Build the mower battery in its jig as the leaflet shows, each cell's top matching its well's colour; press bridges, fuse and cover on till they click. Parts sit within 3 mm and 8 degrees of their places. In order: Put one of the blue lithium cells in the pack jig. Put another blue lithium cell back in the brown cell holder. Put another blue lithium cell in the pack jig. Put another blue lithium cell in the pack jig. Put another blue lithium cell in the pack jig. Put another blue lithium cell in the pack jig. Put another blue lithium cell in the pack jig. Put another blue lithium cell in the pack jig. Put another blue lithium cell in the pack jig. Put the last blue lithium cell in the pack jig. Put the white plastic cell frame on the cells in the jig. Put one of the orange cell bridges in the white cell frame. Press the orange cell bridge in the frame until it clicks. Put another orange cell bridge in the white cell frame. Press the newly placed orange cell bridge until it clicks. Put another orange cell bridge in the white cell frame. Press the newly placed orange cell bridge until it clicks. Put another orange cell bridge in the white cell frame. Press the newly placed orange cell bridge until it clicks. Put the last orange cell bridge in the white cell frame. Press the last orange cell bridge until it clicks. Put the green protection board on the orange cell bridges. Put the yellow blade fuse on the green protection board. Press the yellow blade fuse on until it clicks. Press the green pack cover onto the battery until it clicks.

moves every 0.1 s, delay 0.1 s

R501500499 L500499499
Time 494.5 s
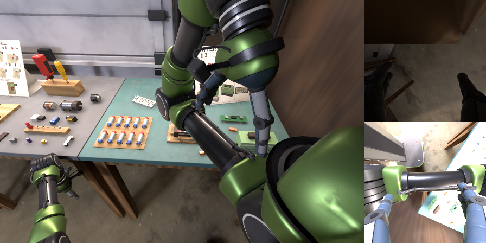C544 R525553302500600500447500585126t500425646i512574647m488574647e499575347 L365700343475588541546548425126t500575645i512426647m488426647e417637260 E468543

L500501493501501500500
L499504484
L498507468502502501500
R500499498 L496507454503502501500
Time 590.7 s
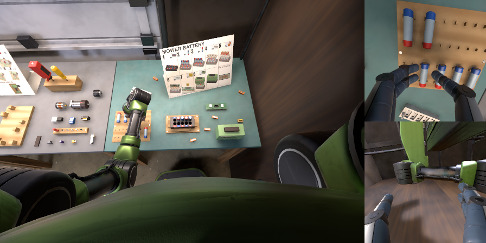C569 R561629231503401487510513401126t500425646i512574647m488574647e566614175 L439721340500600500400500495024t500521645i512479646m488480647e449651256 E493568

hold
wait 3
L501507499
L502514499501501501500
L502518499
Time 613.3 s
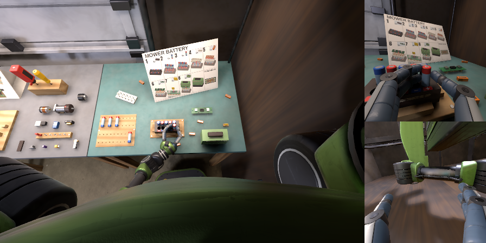C569 R561629231503401487510513401126t500425646i512574647m488574647e566614176 L492715324522498597597505478016t500519645i512485646m488486647e440651221 E493568

L496492484t500502500
L496492484t500500501i500497500m500494500
L497494489i500497501
hold
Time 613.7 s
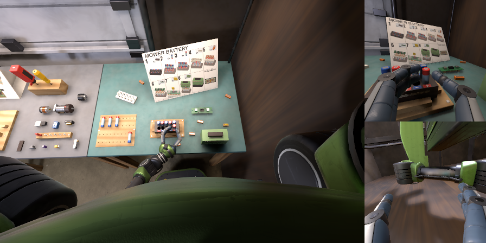C569 R561629231503401487510513401126t500425646i512574647m488574647e566614176 L491713319522499597597505478022t500521645i512482646m488482647e437650216 E493568

L499499499
L500500500t500501500i500499500
hold
hold
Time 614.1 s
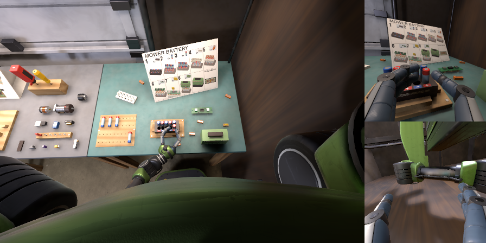C569 R561629231503401487510513401126t500425646i512574647m488574647e566614176 L490712318522498597597505478024t500521646i512480647m488479647e437649214 E493568

L498499501503503504500
L496499501506505508500
L494499501510509515500
L492499500513512520500
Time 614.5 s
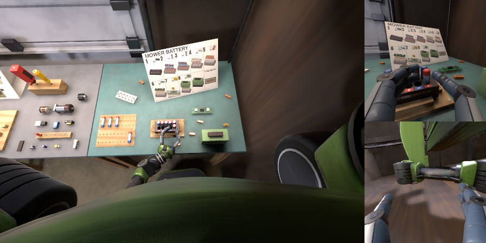C569 R561629231503401487510513401126t500425646i512574647m488574647e566614176 L490712318526496596596511475025t500522646i512480647m488479647e438649214 E493568

L490499501515515526500
L487499502516518529500
L481499504517521531500
L474499506517522533500
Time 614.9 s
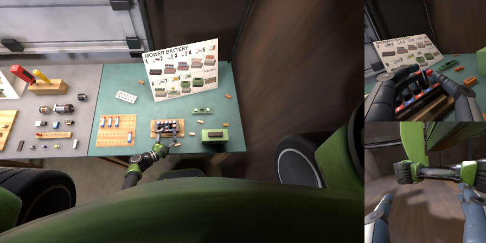C569 R561629231503401487510513401126t500425646i512574647m488574647e566614176 L487711318545489588582544464025t500522646i512480647m488479647e446649213 E493568

L465500506517522534500
L457500506517521535500
L450500506516519536500
L445499506514518537500
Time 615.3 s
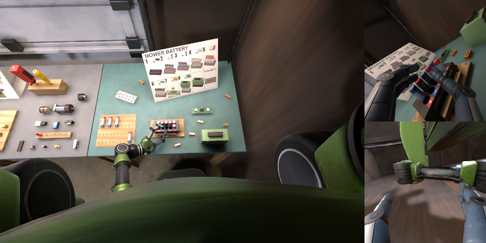C569 R561629231503401487510513401126t500425646i512574647m488574647e566614176 L473711320571497570542582460025t500522646i512480647m488479647e455651221 E493568

L443498506510516539500
L442497507505515541500
L443496510499514542500
L444496513494514541500
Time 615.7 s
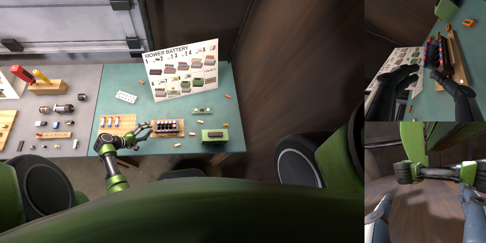C569 R561629231503401487510513401126t500425646i512574647m488574647e566614176 L456711321578523558500593464025t500522646i512480647m488479647e455652225 E493568

L446497516490514541500
L448499519487516540500
L449500521486517539500
L450501522486519538500
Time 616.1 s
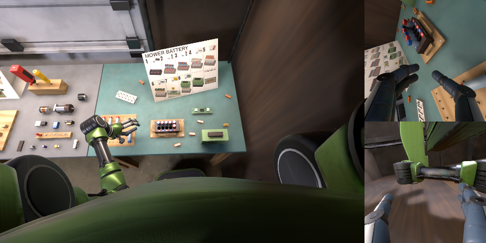C569 R561629231503401487510513401126t500425646i512574647m488574647e566614176 L437712325566563540452577458025t500522646i512480647m488479647e450653233 E493568

L451501521487521537500
L453503520488523537500
L456505516489524536500
L460507513491526535500
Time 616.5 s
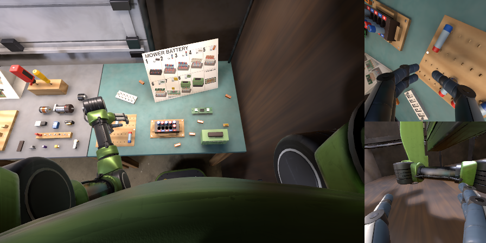C569 R561629231503401487510513401126t500425646i512574647m488574647e566614175 L419713330539591515416542465025t500522646i512480647m488479647e444652246 E493568

L468508510493526532500
L476510507495525528500
L486514505497518520500
L494517503499511511500
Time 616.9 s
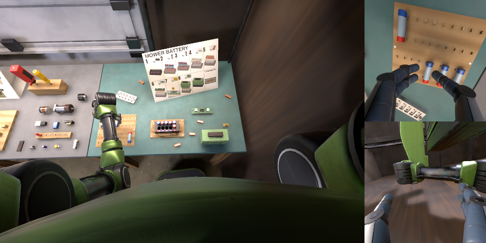C569 R561629231503401487510513401126t500425646i512574647m488574647e566614175 L407717333507600500401507489025t500522646i512480647m488479647e444652252 E493568

L499514502500505505500
hold
hold
hold
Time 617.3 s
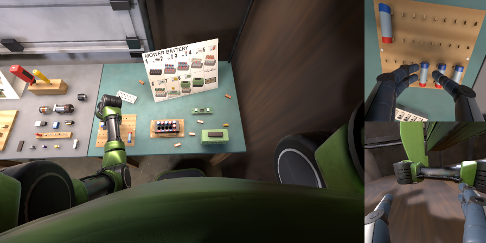C569 R561629231503401487510513401126t500425646i512574647m488574647e566614175 L406721333500600499400500496025t500522646i512480647m488479647e444652252 E493568

hold
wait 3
L501508499
L502515497
L502518497500501500500
